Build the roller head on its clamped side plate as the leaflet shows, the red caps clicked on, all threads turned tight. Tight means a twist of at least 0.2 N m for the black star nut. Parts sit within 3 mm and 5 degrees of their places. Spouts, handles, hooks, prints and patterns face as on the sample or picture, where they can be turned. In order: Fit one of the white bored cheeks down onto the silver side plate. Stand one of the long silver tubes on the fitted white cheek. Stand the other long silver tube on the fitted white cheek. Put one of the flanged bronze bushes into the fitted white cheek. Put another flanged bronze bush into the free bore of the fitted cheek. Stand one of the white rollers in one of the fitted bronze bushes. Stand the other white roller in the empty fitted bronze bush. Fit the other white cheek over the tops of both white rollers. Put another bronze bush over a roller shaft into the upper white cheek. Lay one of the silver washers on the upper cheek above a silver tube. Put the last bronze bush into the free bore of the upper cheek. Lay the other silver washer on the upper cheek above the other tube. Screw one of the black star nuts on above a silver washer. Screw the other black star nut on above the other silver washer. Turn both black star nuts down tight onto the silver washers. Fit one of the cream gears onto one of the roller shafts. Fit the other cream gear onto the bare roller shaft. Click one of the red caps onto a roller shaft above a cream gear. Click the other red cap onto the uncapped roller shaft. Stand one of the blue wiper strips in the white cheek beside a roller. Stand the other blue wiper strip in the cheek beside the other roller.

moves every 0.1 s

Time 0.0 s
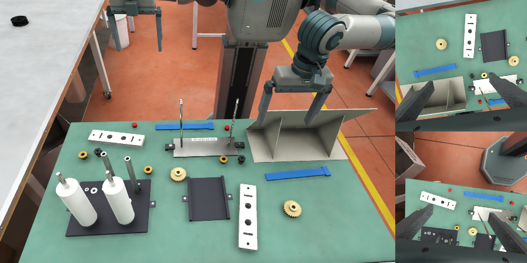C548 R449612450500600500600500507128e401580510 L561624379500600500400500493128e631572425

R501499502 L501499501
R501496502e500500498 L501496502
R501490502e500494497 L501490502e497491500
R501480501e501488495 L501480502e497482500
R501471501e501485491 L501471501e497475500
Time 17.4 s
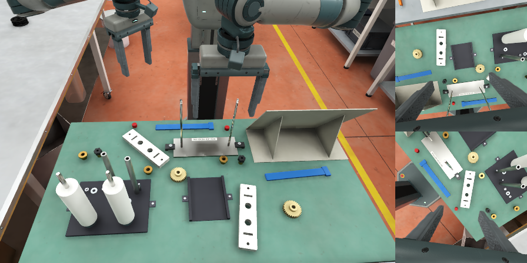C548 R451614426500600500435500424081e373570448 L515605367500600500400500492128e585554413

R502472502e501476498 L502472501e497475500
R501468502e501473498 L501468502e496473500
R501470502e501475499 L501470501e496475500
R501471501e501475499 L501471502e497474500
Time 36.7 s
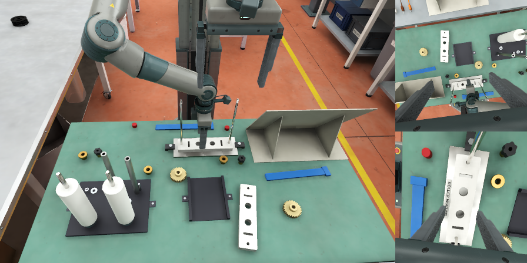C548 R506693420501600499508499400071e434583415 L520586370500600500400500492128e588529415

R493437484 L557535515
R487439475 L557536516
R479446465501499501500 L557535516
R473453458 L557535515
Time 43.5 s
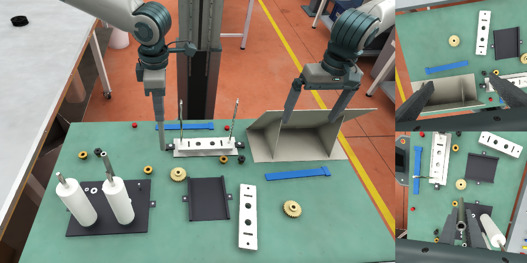C548 R475624383500600500508500400017e399531412 L579623382500600500400500492128e638550444

R555475543
R555475543e545486486
R555475543e548485487
R554475543e549483489
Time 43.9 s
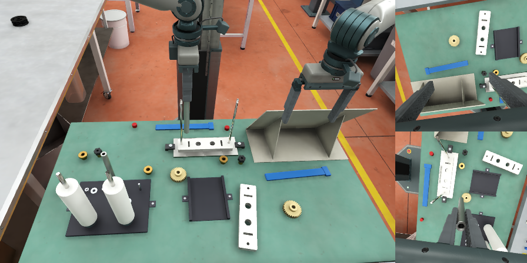C548 R494616396500600500509500400017e413526407 L579623382500600500400500492128e638550444

R554475543
R554474543
R554474542
R552476541
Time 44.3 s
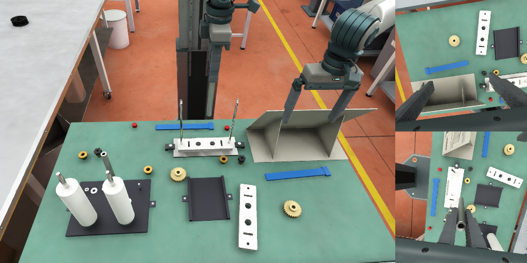C548 R512608409500600500509500400017e430521404 L579623382500600500400500492128e638550444

R548477538
R540481533
R532484526
R522489519
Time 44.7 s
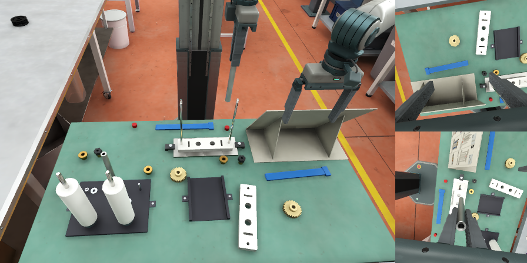C548 R528601420500600500509500400017e446517404 L580623382500600500400500492128e638550444

R514492513
R507495508
hold
hold
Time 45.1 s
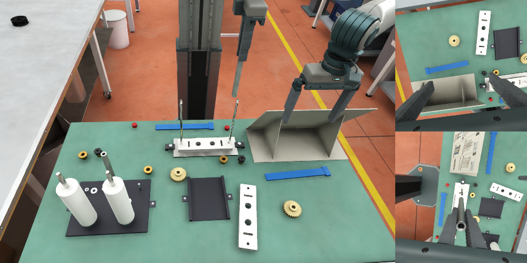C548 R532599423500600500508500400017e450516404 L579623382500600500400500492128e638550443

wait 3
R498499501
R497499501
hold
hold
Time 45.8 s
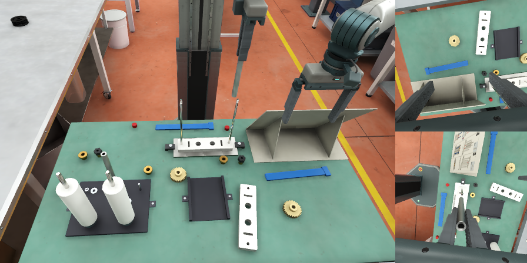C548 R531599423500600500509500400017e450516404 L579623382500600500400500492128e638550443

hold
hold
R503499501
R507500501499500500500
R510501502
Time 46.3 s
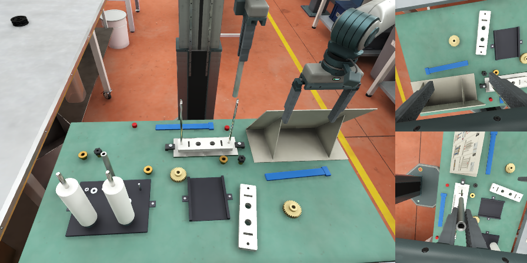C548 R533600423500600500509500400017e451516404 L579623382500600500400500492128e638550444

R510501502 L499499501
R506503501
R502505501
R499508501
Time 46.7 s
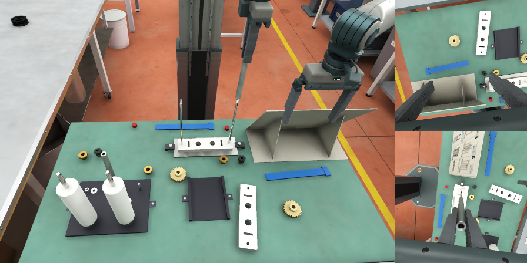C548 R535601423500600500509500400017e454517404 L580624382500600500400500492128e638550443

R499510501e501506499
R499509501e501506499
R499507501e503503500
R499505501e502502500
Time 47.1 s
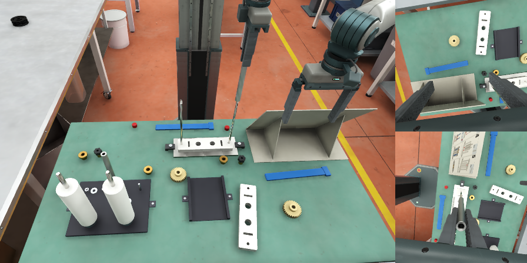C548 R535604423500600500509500400017e454519404 L579624382500600500400500492128e638550443

Re501501500
hold
hold
R498503501
R498509501
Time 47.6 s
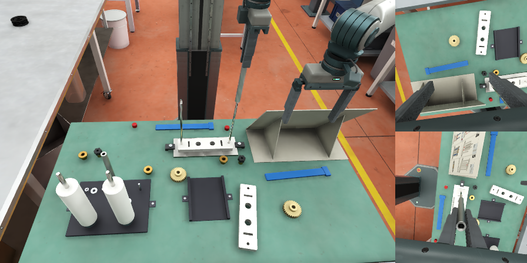C548 R535605423500600500509500400017e455519404 L579624382500600500400500492128e638550443

R499521501
R499532501
R499543501
R499550501
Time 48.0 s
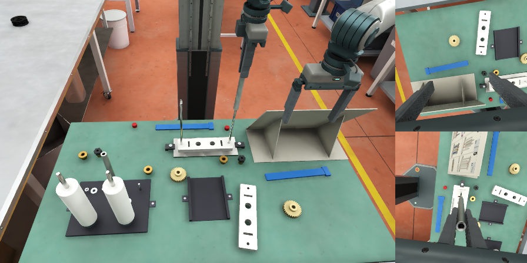C548 R535616423500600500509500400017e456525404 L579624382500600500400500492128e638550443

R498553501
R498555501
R498555501
R499555502
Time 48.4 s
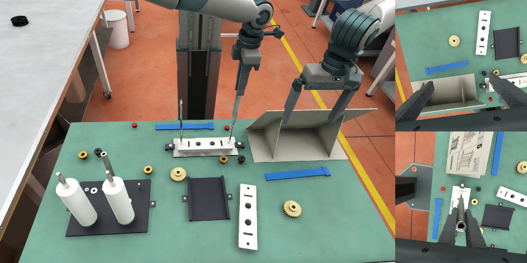C548 R535635423500600500509500400017e457537403 L579624382500600500400500492128e638550443

R499555501
R499554501e508536505
R498550501
R498545501
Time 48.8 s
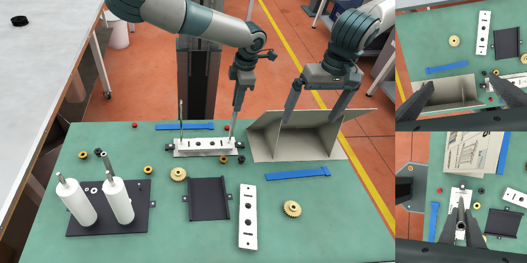C548 R535653423500600500509500400017e459549405 L579624382500600500400500492128e638550443

R498537501
R499529501
R499520501
R499514501
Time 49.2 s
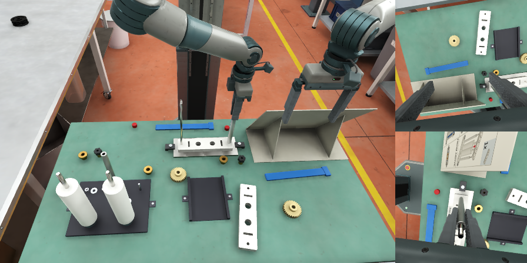C548 R535662423500600500509500400017e461557406 L579624382500600500400500492128e638550443

hold
hold
hold
R499501501500500500517 L497504500500499500500
R499500501 L494510498500498500500
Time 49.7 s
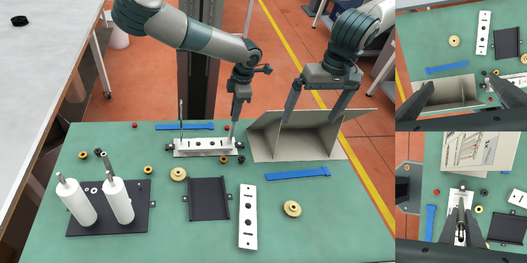C548 R535664423500600500509500400029e461559406 L579624382500600500400500492128e638550443

R499495501 L488521494500496500500
R499487501 L482532491500494500500
R498475501 L476545488500492500500
R498463501 L473555486499490500500
